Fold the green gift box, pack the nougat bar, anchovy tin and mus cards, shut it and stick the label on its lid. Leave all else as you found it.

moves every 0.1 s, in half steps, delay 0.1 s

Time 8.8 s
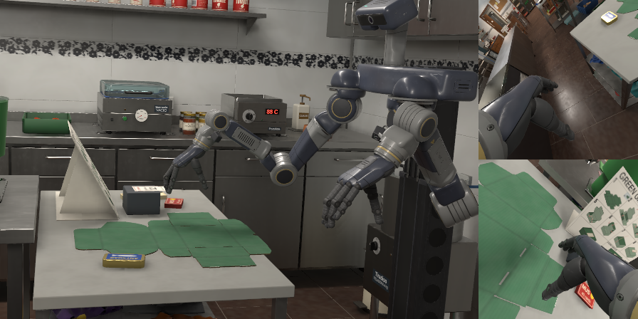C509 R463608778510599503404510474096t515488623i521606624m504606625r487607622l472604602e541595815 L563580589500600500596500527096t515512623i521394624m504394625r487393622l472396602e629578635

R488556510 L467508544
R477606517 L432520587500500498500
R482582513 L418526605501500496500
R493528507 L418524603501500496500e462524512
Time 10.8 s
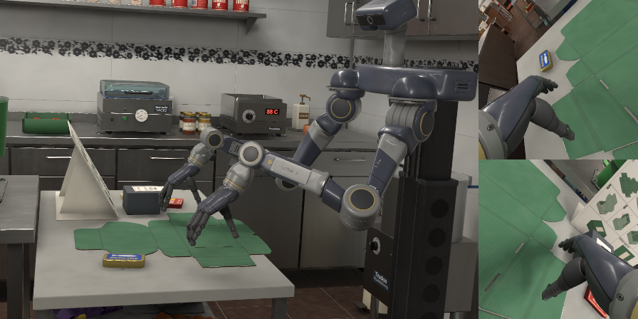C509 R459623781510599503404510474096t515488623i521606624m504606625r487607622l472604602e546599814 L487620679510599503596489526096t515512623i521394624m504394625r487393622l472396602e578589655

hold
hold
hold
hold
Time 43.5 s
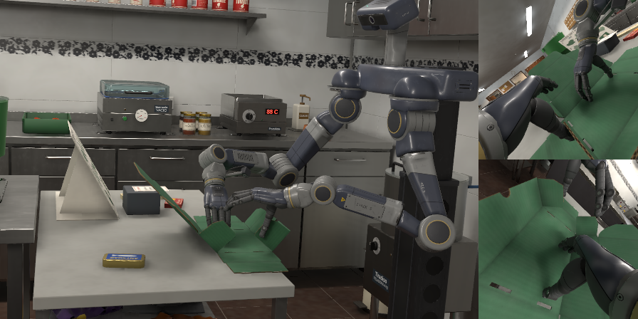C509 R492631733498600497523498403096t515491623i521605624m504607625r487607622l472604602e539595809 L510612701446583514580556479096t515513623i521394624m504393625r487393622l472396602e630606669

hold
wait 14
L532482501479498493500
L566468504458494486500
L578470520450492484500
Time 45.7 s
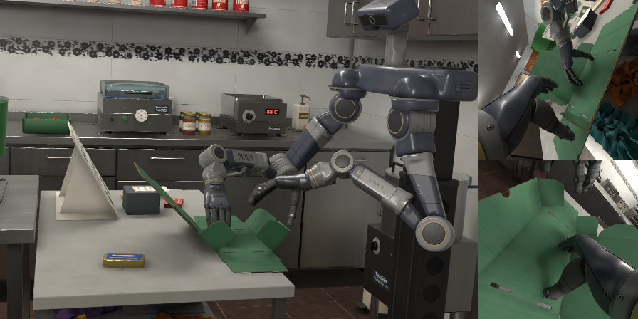C509 R492631733498600497523498403096t515491622i521605624m504606625r487607622l472604602e539595809 L529607707456586473587533463096t515513623i521394624m504393625r487393622l472396602e630607671

L532546553452506499500
Rm503487503 L514558539453508501500e486508514
L498566524459510502500e500506516
L477556505476506500500e508504515
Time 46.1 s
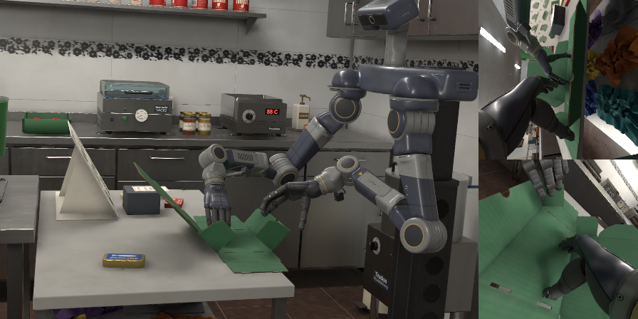C509 R492631733498600497523498403096t515491622i521605624m504606625r487607622l472604602e539595809 L536615717455571445586516451096t515513623i521394624m504393625r487393622l472396602e624609673

L463538490492502497500
L464516486505500479500
L471498490512500459500
L477490494513500451500
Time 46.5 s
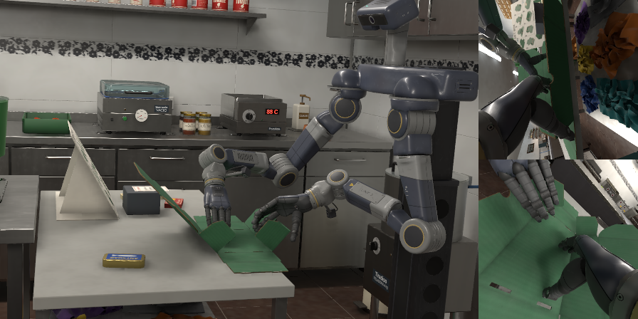C509 R492631733498600497523498403096t516491622i521605624m504606625r487607622l472604602e539595809 L530624716458568440585505448096t515513623i521394624m504393625r487393622l472396602e624610679

Rm503487504 L476492496514500449500
L474496496514502449500
L475498494513502451500t500499500
L475500494513500451500e409470606
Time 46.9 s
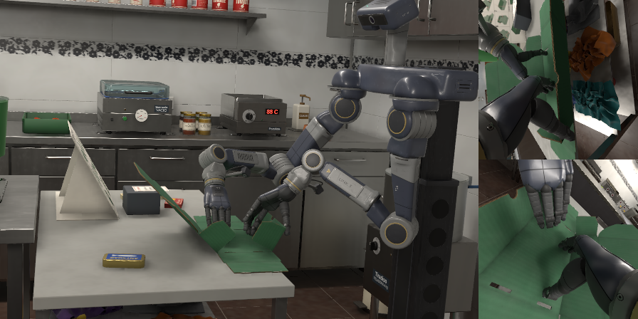C509 R492630734498600497523498403096t516491623i521605624m504607625r487607622l472604602e539595809 L526623716488584448582479447096t515513623i521394624m504393625r487393622l472396602e613612704

L477502494511500453500e410462588
L486510496506502471500e447474543
L494518497
Rm502486502 L500522498t499498501i500501501
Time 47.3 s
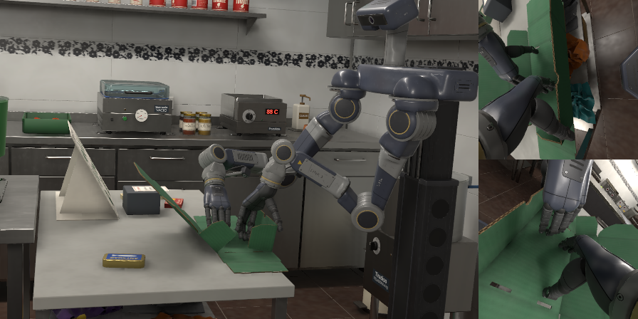C509 R492630734499600497523498403096t516492623i521605624m505607626r487607622l472604602e539595809 L522624715515588455572459444096t516513622i521394624m504393625r487393622l472396602e596606721

R509528505 L503530496t499497501i500498500
R503508505
R497484508514502498500 Li503494498
R487462530518522503500t500497501 Lt499498500
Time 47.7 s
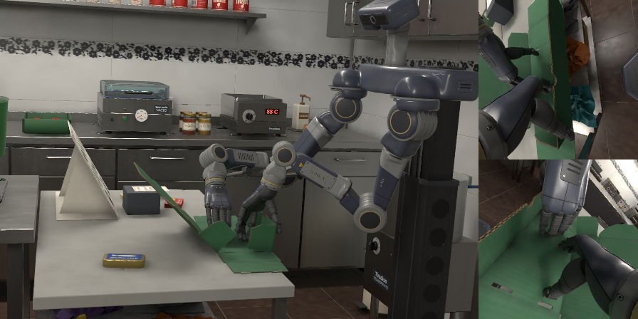C509 R493630734499600499523499403096t516492623i521605624m504605626r487607622l472604602e539595808 L522625716512590457573463442096t515512623i518400626m504393625r487393622l472396602e598607720

R482446554518544505500t499496500m499503499 L501526490493498493500t499498500i504491497
R482450568514554504500m498510498e514502539 Lt499497500i505489496
R481460570510554501500m498511498 Li505487495
R479468572505550495500t500499500m499508499 Lt500497500i505486495
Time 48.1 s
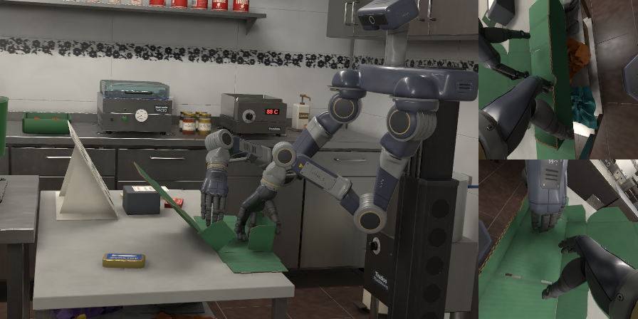C509 R489620745498600510495509401096t515489623i521605624m505599627r487607622l472604602e540594814 L522625716511590458573464442096t515510623i519401626m504394625r487393622l472396602e598607720

R475474573499548492500 Lt500498501i506485495m499500501
R471482572494546489500 L503524492i506484494
R467488572490542486500 Li506483493
R459494569486540484500
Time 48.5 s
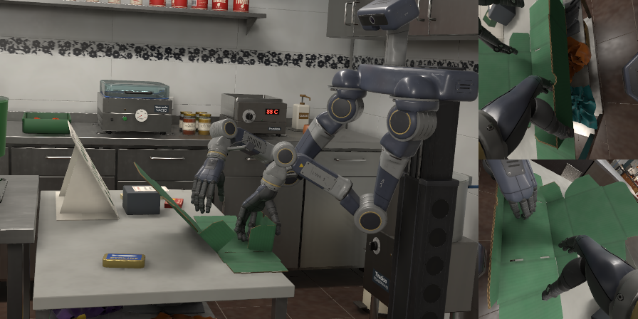C509 R485614761507599508460510409096t515487623i521605624m504606626r487607622l472604602e544596820 L522625716511590458573464442096t516508623i520399626m504393626r487393622l472396602e598607720

R452498564480538483500 Li506484494m501500500
R444506550477534480500 Lt499500500i506483494
R438514537475530480500
R442526520476526482500
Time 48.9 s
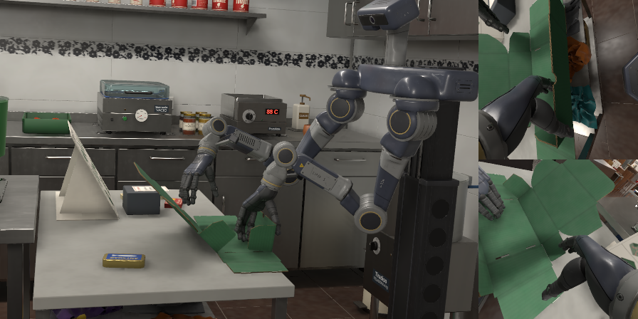C509 R475613774520597490436505423096t515488623i521605624m504606626r487607622l472604602e545595822 L522625715511590458573464442096t516508624i520398625m504393626r487393622l472396602e598607720

R453534505480522487500 Li507482492
R474538498483516489500 Li507482491
R494538499485512492500 Li507481491
R516538504483512491500
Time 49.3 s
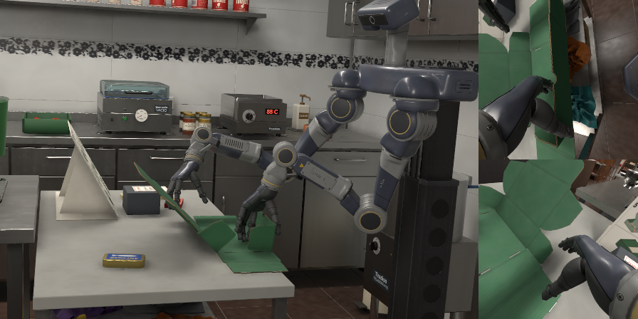C509 R466620776529591471425502434096t515488623i521605624m504606626r487607622l472604602e542594821 L522625715511590458573464442096t516508624i521398625m504393626r487393622l472396602e598607720

R527536508481512489500e540526502 Li506481490
R519522507487508492500
Li506480490
hold
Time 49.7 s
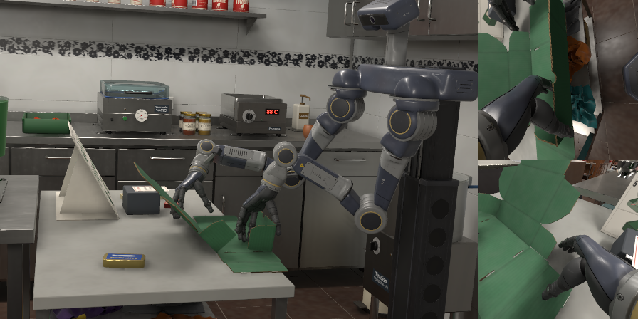C509 R470626777531585457420500440096t515488623i521605624m504606626r487607622l472604602e548598820 L522625715511590458573464442096t516508624i521397625m504393626r487393622l472396602e598607720

Li507479489
hold
Li507478489
R496504499
R494506499 Li507478488
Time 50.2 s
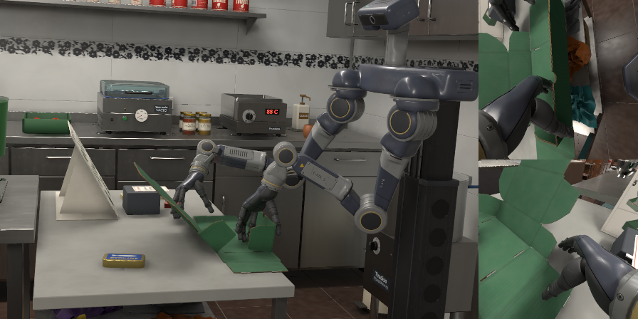C509 R470626777532585457420500440096t515488623i521605624m504606626r487607622l472604602e548598820 L522625715511590458573464442096t516508624i521396625m504393626r487393622l472396602e598607720

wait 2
R498502500 Li506484491m499501499
hold
Li506485492
Li506486492
Li506486493m500499501
Li506487493
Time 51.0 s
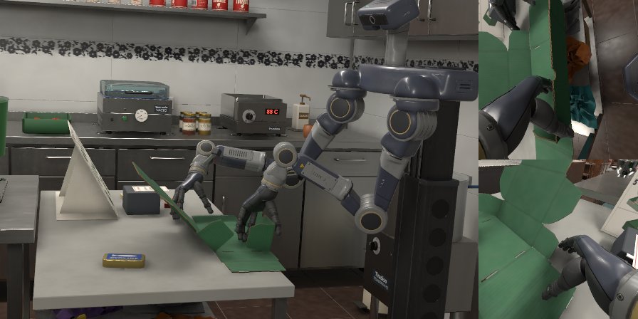C509 R470627776532585457420500440096t515488623i521605624m504606626r487607622l472604602e548598820 L522625715511590458573464442096t515509624i521391623m503394625r487393622l472396602e598607720

hold
Li506488494
Li506489495
Li506490496
Li506492497
Li506494498
Li505496499
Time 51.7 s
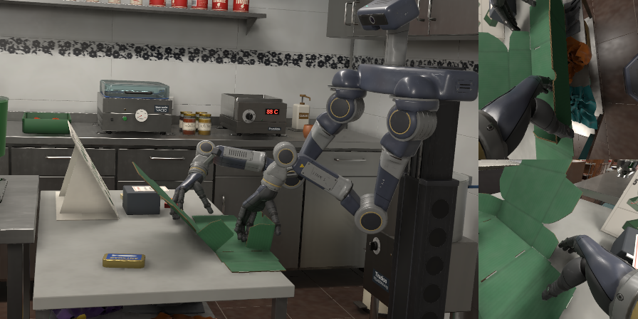C509 R470627777532585457420500440096t515488623i521605624m504606626r487607622l472604602e548598820 L522625715511590459574465442096t515509624i521392623m503393626r487393622l472396602e598607720

Li505498499
Lt499499500i505499500
Li505502501
hold
Li505503501
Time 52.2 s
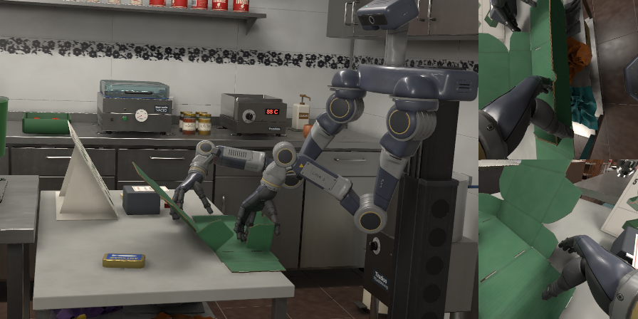C509 R470627777532585457420500440096t515488623i521605624m504606626r487607622l472604602e548598820 L521625716510591459574465442096t515509623i521395624m503393626r487393622l472396602e598607720

R501500492 Lt500499500i505503501
R505500479496500497500 Li504504501
R520492477 Li504505502
R546474489500500500500 Li504506502
R566466494507502505500 Li504506502
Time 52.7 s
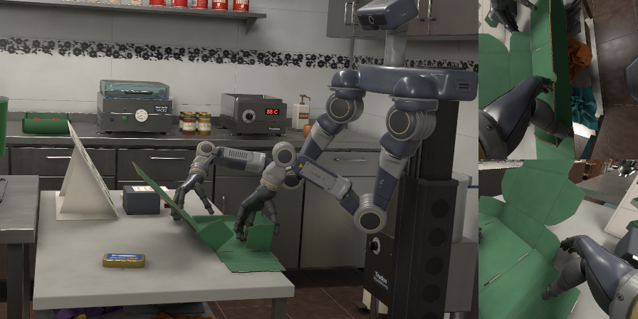C509 R471626774533584456420500440096t515488623i521606624m504606626r487607622l472604602e549599819 L521625716510591459574465442096t516509623i521396625m503393626r487393622l472396602e598607720

R571470482513504508500 Li504506502
R570478466517508509500
R566488451521514511500 Li504507502
R560498438524518514500
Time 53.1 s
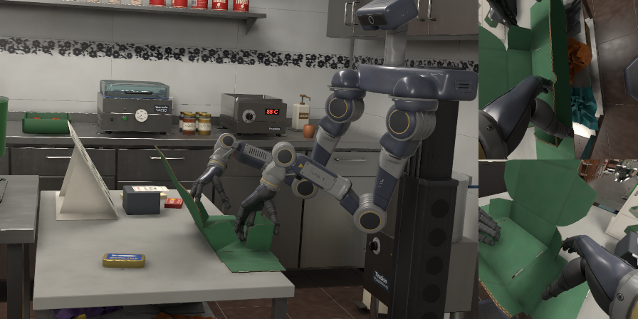C509 R486620771526589462417500444096t515488623i521606624m504606626r487607622l472604602e562606816 L521625716510590459574465442096t516508623i521397625m503393626r487393622l472396602e598607720

R549506427526518514500 Li505506501
R536514422524518514500i501498500 Li505505501
R517522426521514511500i501497501
R498530433517508509500i501496501 Li505507502
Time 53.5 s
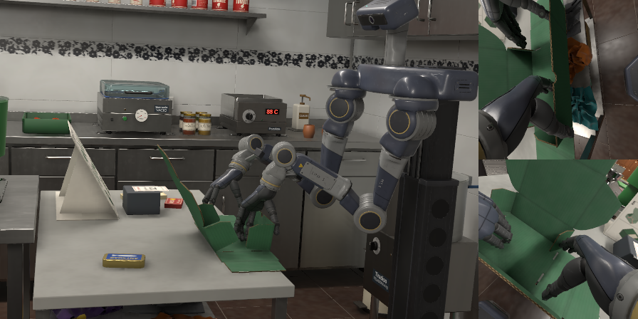C509 R496622755510597478409500458096t515488623i520604624m504606626r487607622l472604602e574611806 L521625716510591459574465442096t516508623i521397625m503393626r487393622l472396602e598607720

R480536444515504506500i501494502 Lt499499500i505508503
R478530460512502504500i501494502 Li504509503
R487516480506502503500i500499501 Li505509502
R504496511498498500500i500505499m500501499
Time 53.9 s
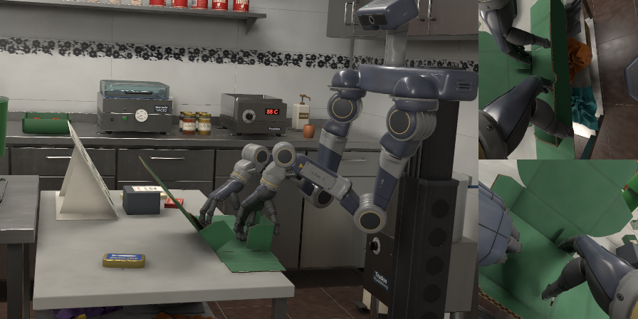C509 R494628745506599487408500461096t515488623i521599626m504605626r487607622l472604602e570610806 L521625716510591459574465442096t516508623i521397625m503393626r487393622l472396602e598607720

R525476548491492495500i500507498m500503499 Lt499499500i505507501
R520464580483484491500e530506513
R494466594479478489500i500503499 Li504508502
R474464589482480485500 Li504509503
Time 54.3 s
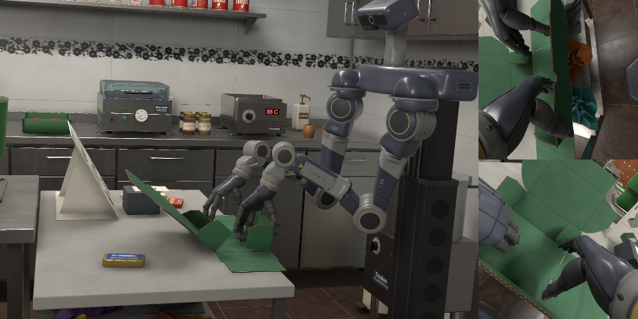C509 R496623757510597479411500454096t515488623i522605624m504607625r487607622l472604602e573611809 L521625716510591459574465442096t516507623i521397624m503393626r487393622l472396602e598607720

R474454563492488483500 Li504511503
R495448546501498482500 Li504512503
R528448545506502477500
R557452553506504473500
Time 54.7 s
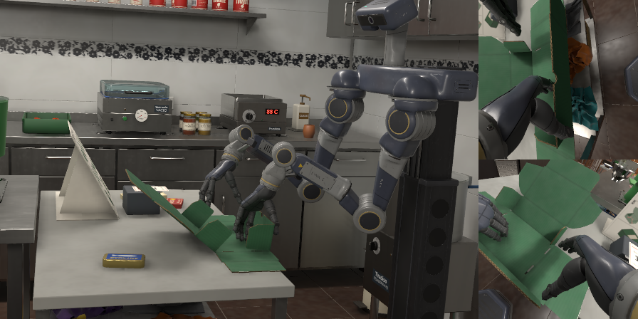C509 R493614769523594475415507448096t515488623i522606624m504607625r487607622l472604602e564607815 L521625717510591459574465442096t515508623i521398625m503393626r487393622l472396602e598607720

R580462559505506468500
R575474550504506472500e513496524
R541488524
hold
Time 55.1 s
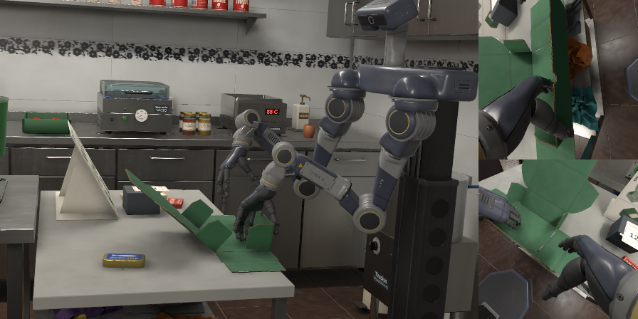C509 R508606781541588477416526452096t515488623i522606624m504607625r487607622l472604602e563606820 L521625716510591459574465442096t515508623i521398625m503393626r487393622l472396602e598607720

R501500496500500498500
R501500496
hold
hold
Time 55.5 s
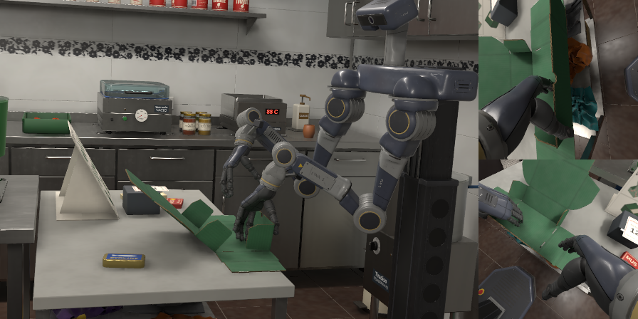C509 R509605782542588477417528452096t515488623i522606624m504607625r487607622l472604602e563605821 L521625716510591459574465442096t515508623i521398625m503393626r487393622l472396602e598607720

hold
R503498496
R505498497 Lt500499500
R503498496
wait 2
Lt500500501
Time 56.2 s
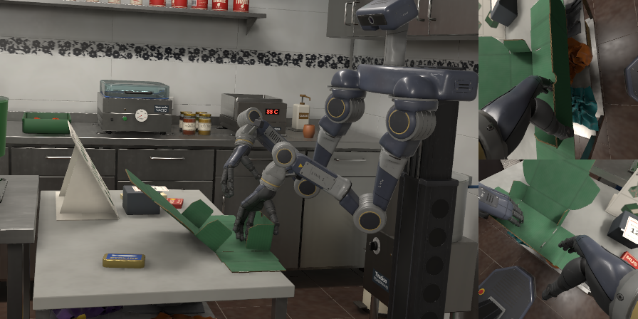C509 R510605782542588477417528452096t515488623i522606624m504607625r487607622l472604602e563605821 L521625716510591459574465442096t516508623i521398625m503393626r487393622l472396602e598607720

hold
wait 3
R538500514501504490500e521500519 Lt500499499
R572500529503508480500e547494550
R581510528501508478500e561494550
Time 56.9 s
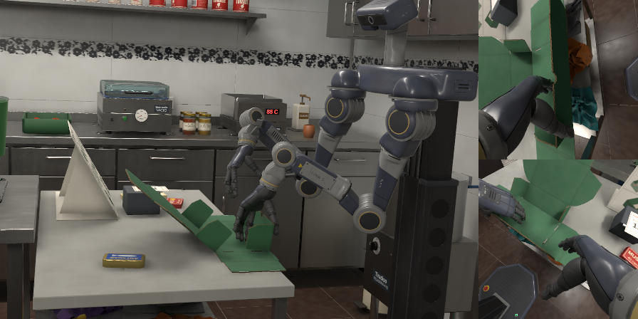C509 R515605784546586477417532454096t515488623i522606624m504607625r487607622l472604602e565605822 L521625716510591459574465442096t516508623i521398625m503393626r487393622l472396602e598607720

R573526515499508480500e565504524 Lt499499500
R552542490498508484500e561510501
R529554468500506488500e548510491
R489538468e504488525 Lt499500501
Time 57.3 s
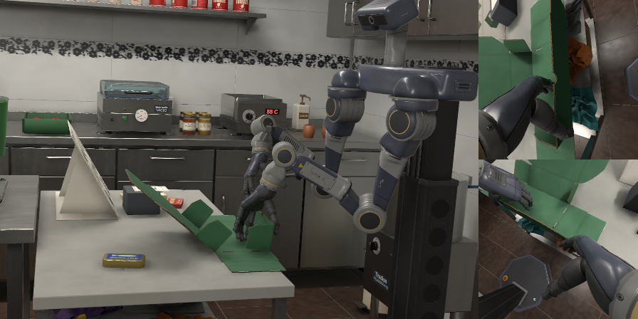C509 R529612785556579473420543459096t515488623i522606624m504607625r487607622l472604602e579606828 L521625717510591459574465442096t516507623i521398625m503393626r487393622l472396602e598607720

R440504483503496505500e445454571
R420486484502490512500e422450563
R430488467499488518500e436470525
R451492448499488520500 Lt499499500i505510502
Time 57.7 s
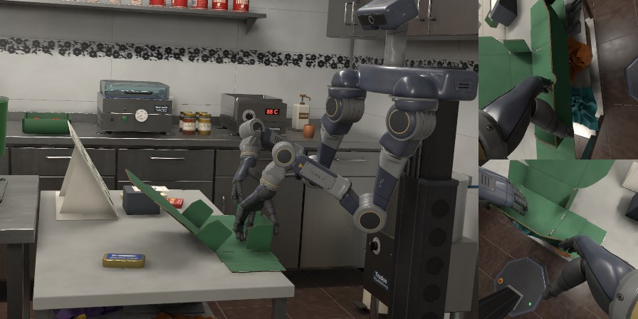C509 R517614781554581477420541456096t515488623i521605624m504607625r487607622l472604602e571599838 L521625717510590459574465442096t516508624i521399626m503393626r487393622l472396602e598607720

R469494437499490520500 Lt499503499i505510502
R488498431502492516500i500502499 Lt499504499
R507500428506494513500 Lt499504498
R527500431511496510500i500503499 Lt500503500
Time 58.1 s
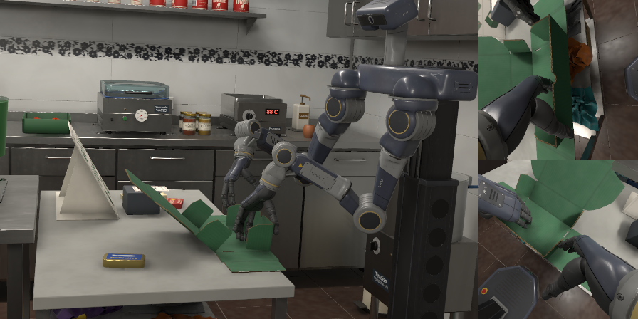C509 R511613767545588482419531450096t515488623i521604624m504607625r487607622l472604602e562597836 L521625716510591459574465442096t515510623i521398625m503393626r487393622l472396602e598607720

R542500438511496508500e476500484
R552500449514498502500e478498485
R558500462517504496500i501500500e481500481
R546502477513506496500e488502486
